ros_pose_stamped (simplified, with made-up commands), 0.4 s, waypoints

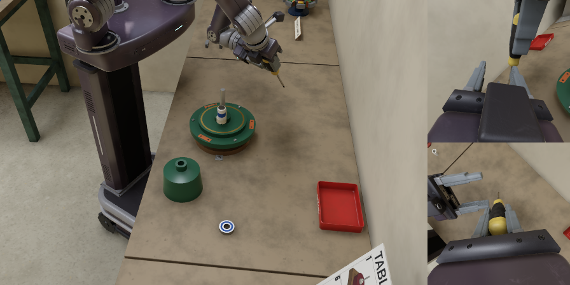R 490 93 234, 8 54 -84, 99 -10 3, 30. L 462 155 214, 99 -8 -7, -11 -76 -64, 56. Base. Camera 1015 -925 944, -44 60 -67, 81 58 -1
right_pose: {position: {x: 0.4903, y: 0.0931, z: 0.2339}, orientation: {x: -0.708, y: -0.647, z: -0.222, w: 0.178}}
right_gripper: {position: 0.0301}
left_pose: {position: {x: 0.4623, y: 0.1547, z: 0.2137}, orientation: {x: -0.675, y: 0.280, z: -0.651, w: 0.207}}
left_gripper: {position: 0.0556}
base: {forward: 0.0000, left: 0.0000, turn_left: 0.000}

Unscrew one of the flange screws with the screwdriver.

right_pose: {position: {x: 0.4213, y: 0.0568, z: 0.2483}, orientation: {x: -0.635, y: -0.772, z: -0.020, w: 0.017}}
right_gripper: {position: 0.0205}
left_pose: {position: {x: 0.4623, y: 0.1646, z: 0.2139}, orientation: {x: -0.679, y: 0.271, z: -0.648, w: 0.215}}
